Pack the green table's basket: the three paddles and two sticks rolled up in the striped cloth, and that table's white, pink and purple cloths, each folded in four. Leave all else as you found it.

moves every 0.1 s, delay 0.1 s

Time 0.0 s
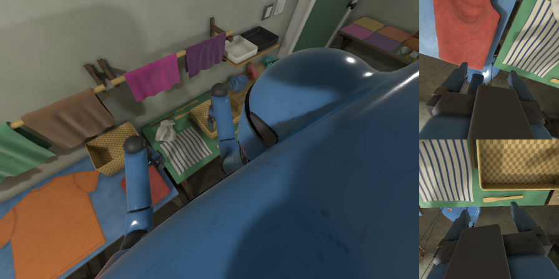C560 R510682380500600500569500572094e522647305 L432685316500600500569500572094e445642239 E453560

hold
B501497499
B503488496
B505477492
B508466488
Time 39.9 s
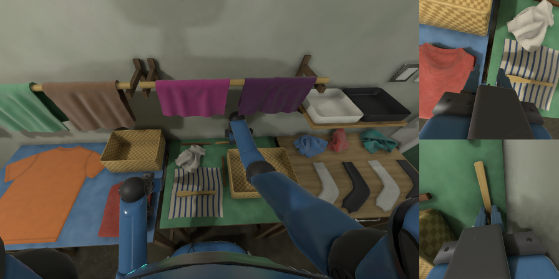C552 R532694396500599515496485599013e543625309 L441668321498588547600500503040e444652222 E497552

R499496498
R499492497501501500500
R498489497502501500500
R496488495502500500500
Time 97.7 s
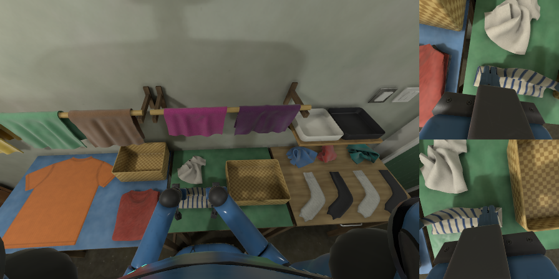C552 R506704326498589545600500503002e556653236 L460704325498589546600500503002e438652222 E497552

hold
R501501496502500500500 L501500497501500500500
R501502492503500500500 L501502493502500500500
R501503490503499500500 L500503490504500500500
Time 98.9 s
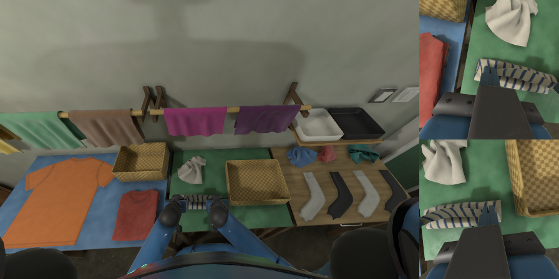C552 R506708316498582557600500504002e565652229 L460708316498583556600500504002e431648210 E497552

R501505493504500500500 L501505493504500501500
R501505492503500500500 L501505492503500500500
R500505492503500500500 L500505493503500500500
R500506493 L500506493503500500500
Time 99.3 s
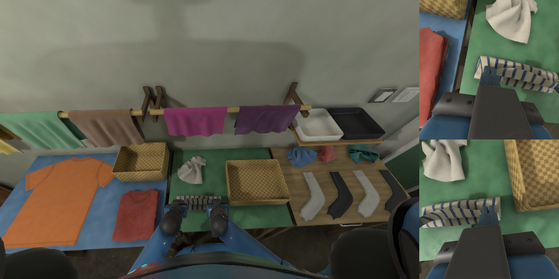C552 R507710313498579561600500504002e569651228 L461710313497580560600500504002e428647207 E497552

R500506493502500500500 L500506492503500500500
R500506492503500500500 L500506492502500500500
R501506492503500500500 L500506492502500500500
R501507493 L501507492502500500500
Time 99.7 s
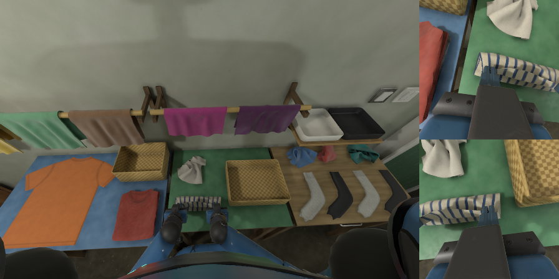C552 R507713310498576564600499504002e572650229 L460713309497577564600500504002e424645205 E497552

R500508493501500500500 L501507493502500500500
R500508493502500500500 L500508494
R501509494 L500510494501500500500
R501510495501500500500 L500510494501500500500
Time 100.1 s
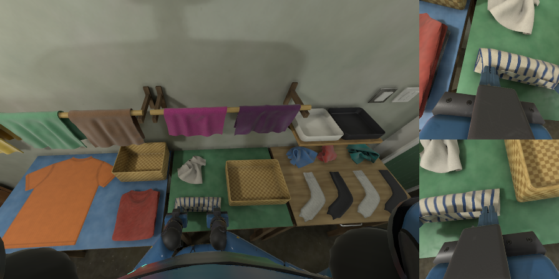C552 R507716307498575566600499503002e574650230 L461716307497575566600500504002e421644205 E497552

R500508496 L500508496501500500500
R499504497 L500504498
hold
hold
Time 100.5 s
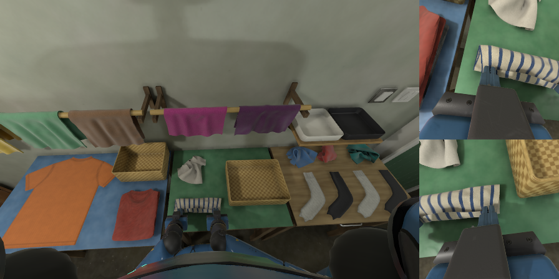C552 R507720305498574567600499503002e574650230 L461719305497574567600500504002e420644206 E497552

hold
hold
hold
hold
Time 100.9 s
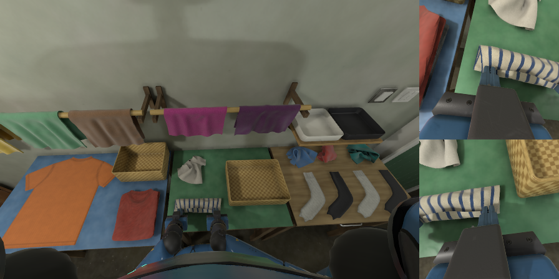C552 R507720305498574567600499503002e574650230 L461719305497574567600500504002e420644206 E497552

hold
hold
R501501500500500501505 L500501499500500500505
R502501500500500501510 L499501499500500500510
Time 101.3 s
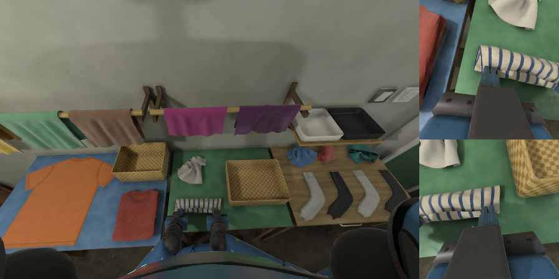C552 R507720305498574567600500503002e574650230 L461719305497574567600500504002e420644206 E497552

R503501499 L498501499
R503501499500500500517 L498501499500500500518
R503502499 L498501499
R502502498500500500508 L497501499500501500504
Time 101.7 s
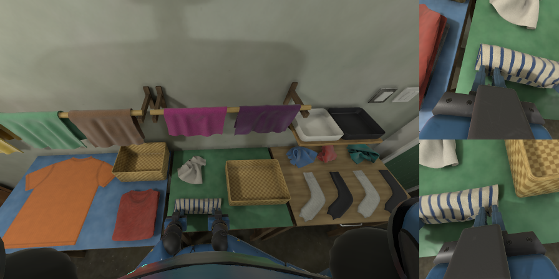C552 R508720305498574567600500503019e575649230 L460720304497574567600500504020e420644205 E497552

R502501498 L497501498
R502500498 L498500497
R502498497499499500500 L498498496
R502496494498499500505 L498496494498500500503
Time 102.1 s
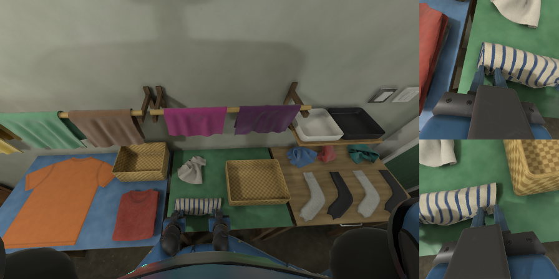C552 R509721304498574567600500504024e576649229 L459720303498574567600500503024e420643204 E497552

R502494492497500500500 L499495491497500500500
R502493490496500500500 L499494490496500500500
R501493491496500500500 L499494491496500500500
R501495494 L499494493
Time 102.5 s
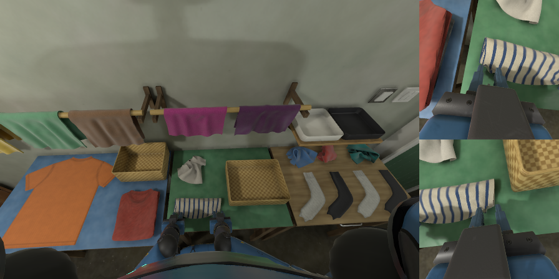C552 R510718300497578563600500504029e579648228 L458718299498578563600500503027e418642202 E497552

R500497497499500500500 L499497496499500500500
hold
R500500500
hold
R500499500499500499504 L500499500500500500503
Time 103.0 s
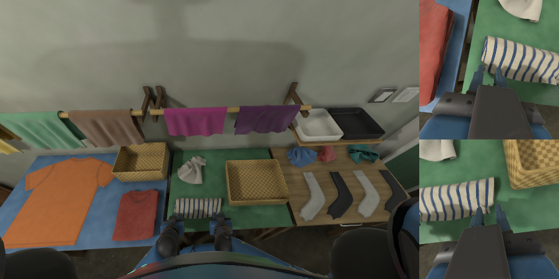C552 R510717299497579562600501504029e580648228 L458717298498579562600500503027e417641201 E497552

R498497501498498498500 L498497500499500500500
R496495502497494496509 L496494501498500499500
R496492502495492494500 L495492501497499500500
R495491502494491493506 L494491501496499500500
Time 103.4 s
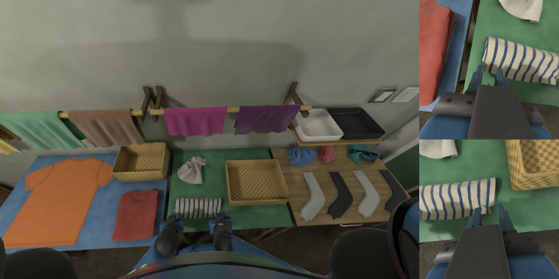C552 R509716299497581559600497508038e579648228 L457716298498580560600500503030e419641199 E497552

R494490502493490492500 L493490501496500500500
R494489503493489492506 L493489501496500500500
R493489503493488493500 L493489501495500500500
R493490503492487493505 L492489502495500499504
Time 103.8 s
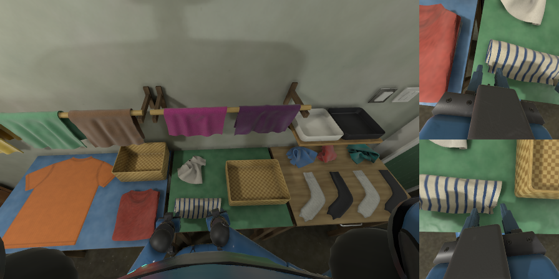C552 R506711300498587550596488525050e574649228 L454711298498583555600500504030e424641196 E497552

R493491504492486492500 L492490502496500499500
R493492504493486493505 L492490502496500500500
R492494504494487494500 L493491502496500500500
R492496503494487494504 L493493502497500500500
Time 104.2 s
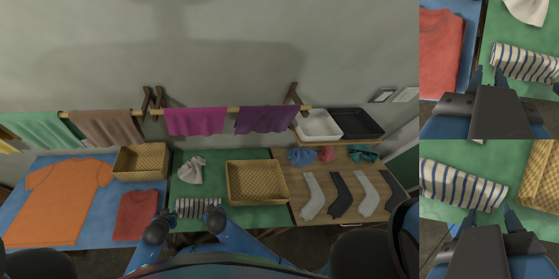C552 R503707302498592539587482546060e567651230 L451706299499587549600499504033e431641194 E497552

R492497503494487494500 L493494503497500500500
R492498504495487495504 L493495503497500500500
R491499505495486495500 L493496505497500500500
R491499506495485495504 L493496506
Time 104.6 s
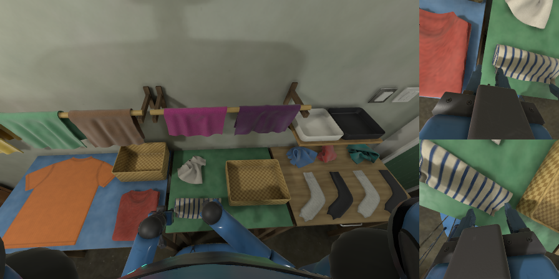C552 R500706304499595531574480564068e561653234 L448704300499589545600499503034e437642195 E497552

R490498506495484496500 L492495507498500500500
R489498506495484496503 L491495508497500500500
R489499505495484496500 L491496509497499500500
R489499506495484496504 L492497509497499500500
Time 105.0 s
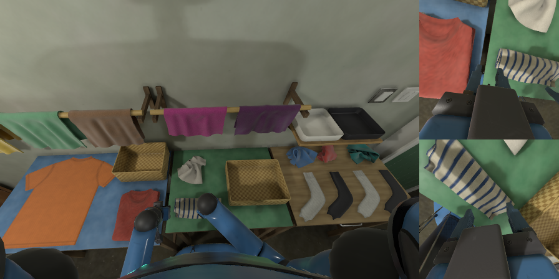C552 R495705306499597523555481582075e555654239 L444702304499591542600499503034e442645199 E497552

R489499506495484497500 L493497509498500500500
R490499506496485497503 L492496510498500500500
R490499506496485497500 L493497509498500500500
R490499506496485498500 L493497509498500500503
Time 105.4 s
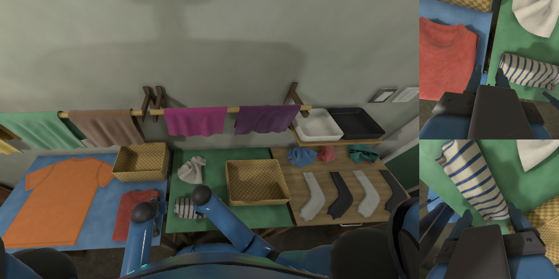C552 R491705309500599516532485594082e549654245 L441700308499592538600499504034e445647205 E497552

R490500505496486499500 L493497509498500500500
R491500504496488498505 L494497509498500500500
R492499505497489498500 L495498507
R493499504498490499500 L495498506499500500500
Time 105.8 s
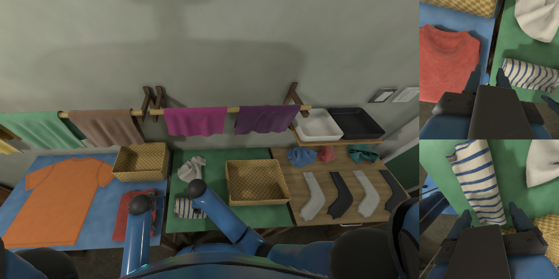C552 R486705311500600509511491599087e543653250 L438699312499593536600499504037e446650212 E497552

R495499502498492500500 L496498505
R496499502498494500500 L497498504499500500500
hold
R499500500500499500500
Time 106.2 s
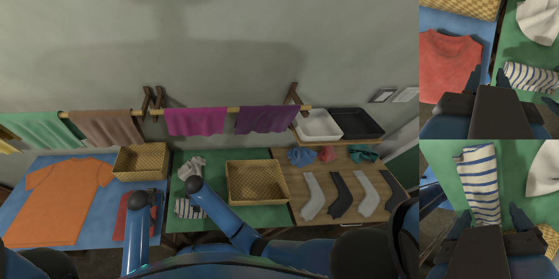C552 R484705313500600506498494600087e540652253 L436699314499594535600499504037e446651215 E497552

R500500500
hold
R500501500500500500495
R500505501499501500500
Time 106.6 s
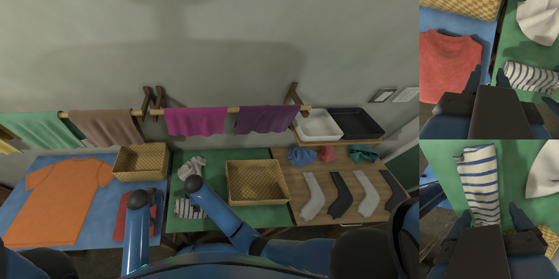C552 R484705313500600506497494600087e540652254 L436698314499594534600499504037e446651215 E497552

R499510502498501500486
R499515503497502500500
R499516503497502500495
R499514503498501500500
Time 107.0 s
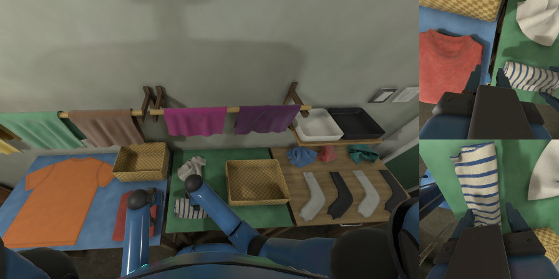C552 R483709314500600503498497600073e539652255 L436698314499594534600499504037e446651215 E497552

R499511502498501500500
R500506501
hold
hold
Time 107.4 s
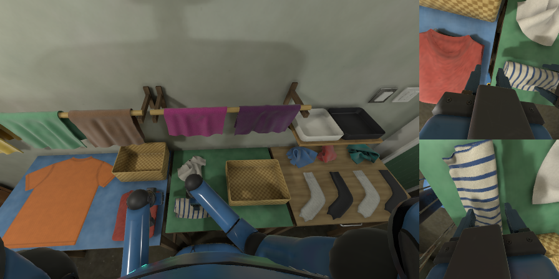C552 R483714315500600500500500600068e538652257 L436698314499594534600499504037e446651215 E497552

hold
R500502500
R499504500
R499504500
R500504500
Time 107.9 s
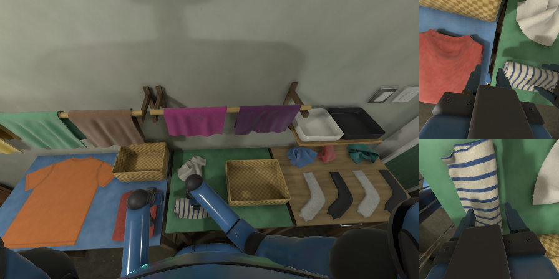C552 R483715315500600500500500600068e537652257 L436698314499594534600499504037e446651215 E497552

R500505500
R500505500
R500504500
R500504500
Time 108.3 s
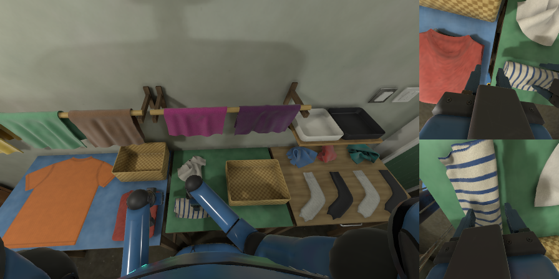C552 R483717315500600500500500600068e537652257 L436698314499594534600499504037e446651215 E497552

R500505500
R500505500
R500505500
R500504500501500501500
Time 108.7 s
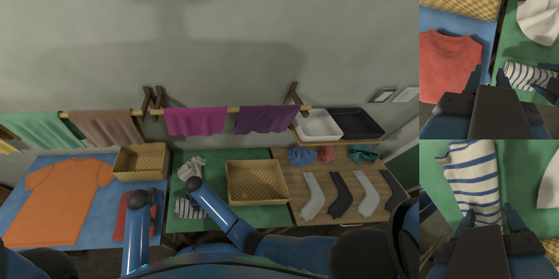C552 R483720315500600500500500600068e537651257 L436698314499594534600499504037e446651215 E497552

R500504499
R500505499
R500505500
R500504500
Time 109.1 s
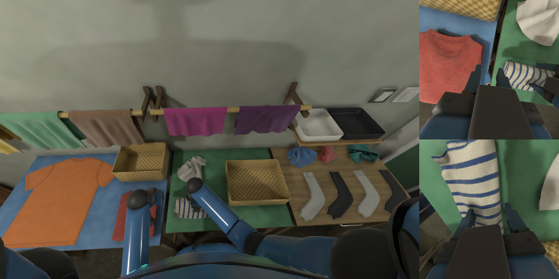C552 R483722315500600500500500600068e537652257 L436698314499594534600499504037e446651215 E497552

R500502500
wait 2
R500500500500500500495
R500501500499500500490
R500502501
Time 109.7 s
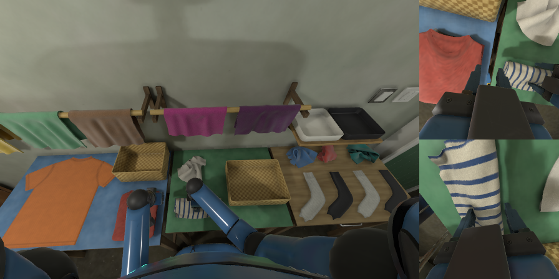C552 R483723315500600500500500600068e537652257 L436698314499594534600499504037e446651215 E497552

hold
hold
R500500500500500499493
hold
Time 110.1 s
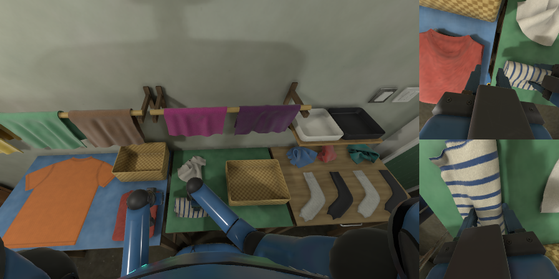C552 R483723315500600499500501600058e537651258 L436698314499594534600499504037e446651215 E497552

hold
R500500500500500500493
hold
hold
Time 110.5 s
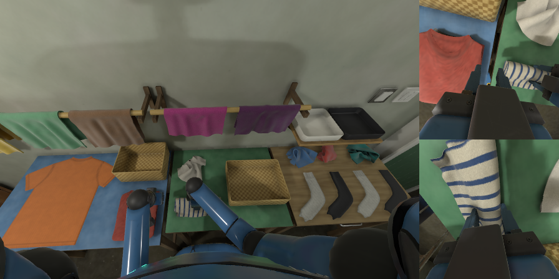C552 R483723315500600499500501600049e537651258 L436698314499594534600499504037e446651215 E497552

R501501500501500500490
R501501500500500500490
hold
R500501501500500500503
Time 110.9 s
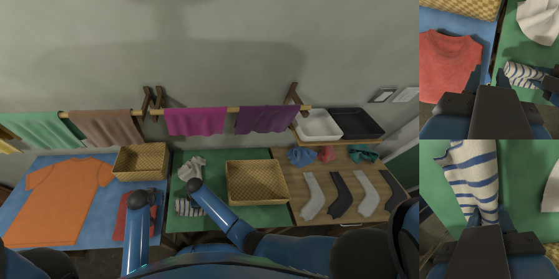C552 R483723315500600499500501600039e537651258 L436698314499594534600499504037e446651216 E497552

hold
hold
hold
hold
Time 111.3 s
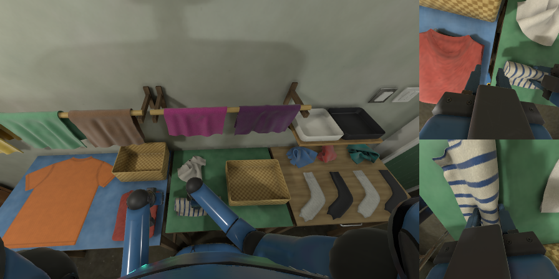C552 R483724315500600499500501600042e537651258 L436698314499594534600499504037e446651215 E497552

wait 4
R500500500500500500495
hold
hold
hold
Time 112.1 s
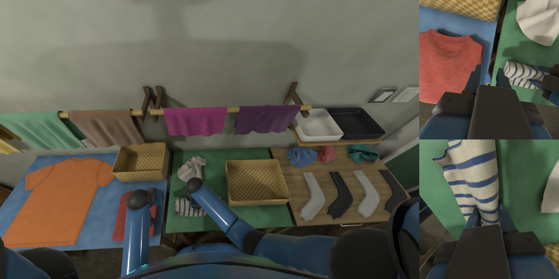C552 R483724315500600499500501600042e537651258 L436698314499594534600499504037e446651215 E497552

hold
R500500500500500500495
hold
R500500500500500500495
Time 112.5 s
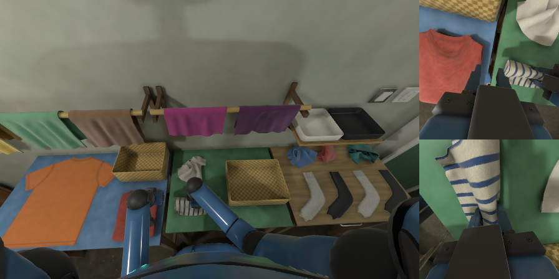C552 R483723315500600499500501600033e537651258 L436698314499594534600499504037e446651216 E497552

hold
R501502500500500500495
hold
R501502500500500500495
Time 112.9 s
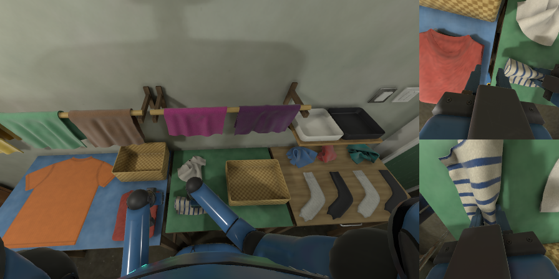C552 R483723315500600499500501600029e537651258 L436698314499594534600499504037e446651216 E497552

hold
R500502500500500499495
hold
hold
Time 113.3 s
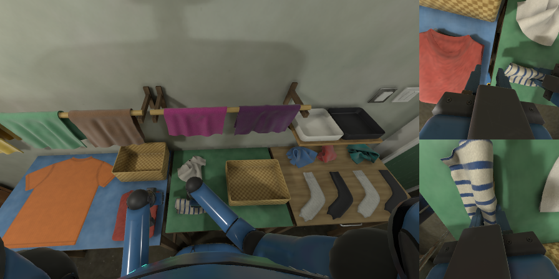C552 R483723315500600499500501600029e536651258 L436698314499594534600499504037e446651216 E497552

hold
R501503500500500500500
hold
hold
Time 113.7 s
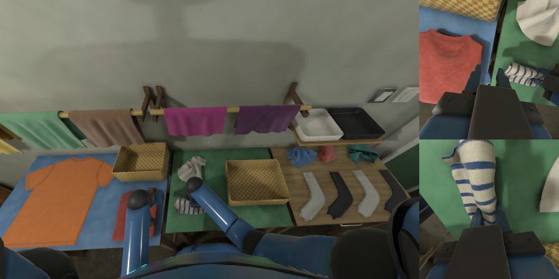C552 R483723316500600500500500600028e536651259 L436698314499594534600499504037e446651216 E497552

hold
R502504498499500500504
hold
R502499499501500499500
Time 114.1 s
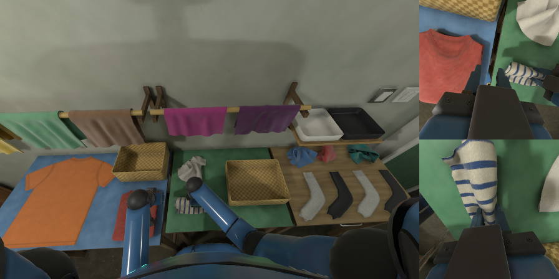C552 R482722316499600500500500600027e537651258 L436698314499594534600499504037e446651216 E497552

R502491500502500499500
R502482501504500501504
R502475501506500501504
R503474502506500500504
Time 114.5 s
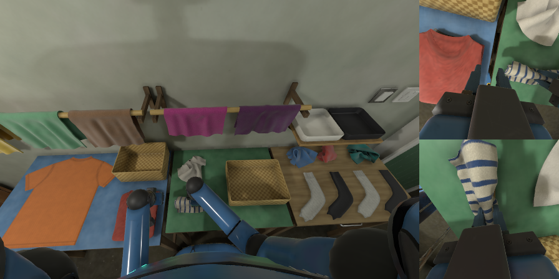C552 R483717315499600504500496600019e539652256 L436698314499594534600499504037e446651215 E497552

R503475504506500500504
R505476506507500500500
R507476508507500500500
R509477510507499500500
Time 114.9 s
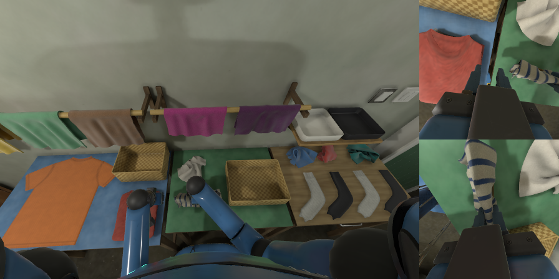C552 R485707317499599513500487599018e541653253 L436698314499594534600499504037e446651216 E497552

R511479511507499500500
R512482511507500500500
R512486511506500500500
R513490510506500500500
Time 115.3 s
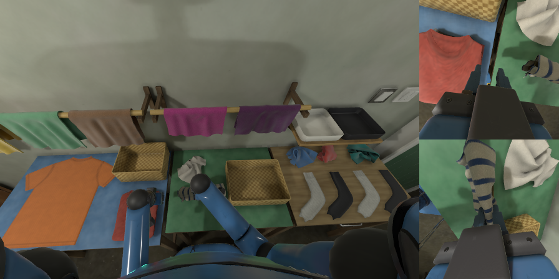C552 R490697322499597525499475597019e544653250 L436698314499594534600499504037e446651215 E497552

R515493509505500500500
R517495509505500500500
R519495510505500500500
R522496510504500500500
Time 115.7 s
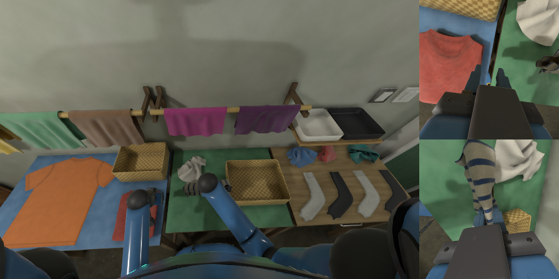C552 R497694326499595532499468595019e547654247 L436698314499594534600499504037e446651215 E497552

R524496510504500500500
R526497510504500500500
R527497510504500500500
R529497510503500500500
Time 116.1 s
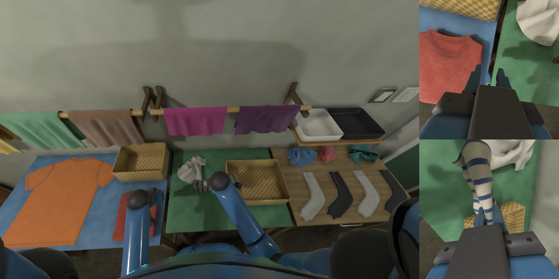C552 R509693331498593538499462593019e551654243 L436698314499594534600499504037e446651215 E497552

R529497510503500500500
R529497510503500500500
R529497510504500500500
R529498509504500499500
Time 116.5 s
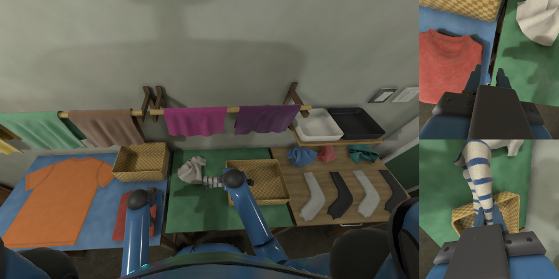C552 R522691335498591542499458591019e553654239 L436698314499594534600499504037e446651215 E497552

R528499508503500499500
R527498509503500500500
R526499509503500500500
R525500508503500500500
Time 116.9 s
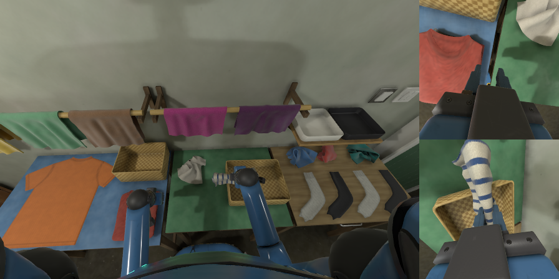C552 R534691339498589546498454589019e553653236 L436698314499594534600499504037e446651215 E497552

R525500507
R525500507502500500500
R526501508503500500500
R526503508503501500500
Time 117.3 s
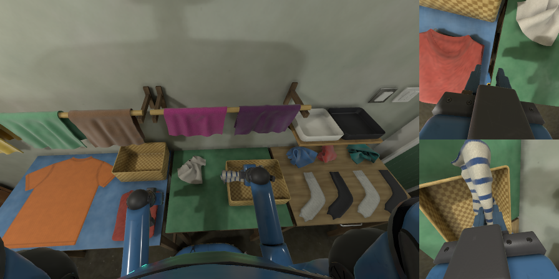C552 R545691343497587549498451587019e551653235 L436698314499594534600499504037e446651215 E497552

R525503507503501500500
R523504507503500499500
R521504507
R517505506502500500500
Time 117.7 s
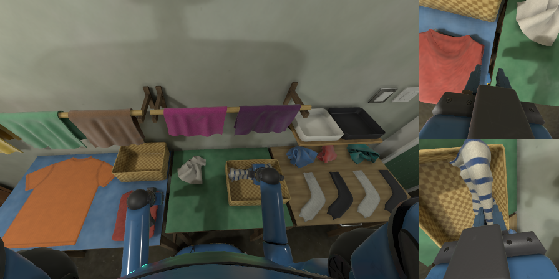C552 R556693346498585553498447585019e550653236 L436698314499594534600499504037e446651215 E497552

R513506505
R508509504502500500500
R505515504
R502520503501500500500
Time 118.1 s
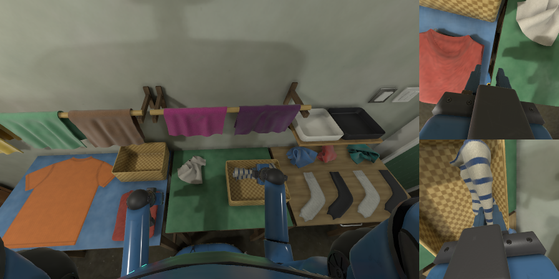C552 R561697348498584555498445584019e550654237 L436698314499594534600499504037e446651215 E497552

R501520503502500500500
R501515502
R501507500
hold
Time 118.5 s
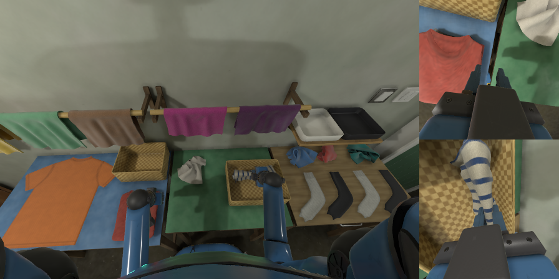C552 R562705349498583556498444583019e550654237 L436698314499594534600499504037e446651215 E497552

hold
hold
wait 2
R500501499
R500503498499501500500
